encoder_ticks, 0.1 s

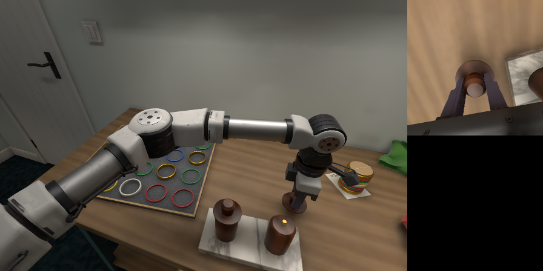R joints 11 95 91 69 85 91 9, 686 -449 60, 0 0 -100, -100 -2 0, 31. Torso joints 581. Base. Camera 285 -335 538, 75 29 -60, 34 -94 -2
2172,3132,3084,2829,3014,3085,2153,31,581,0,0,2048

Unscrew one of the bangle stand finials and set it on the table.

2176,3105,3101,2818,3034,3060,2263,22,581,0,0,2048
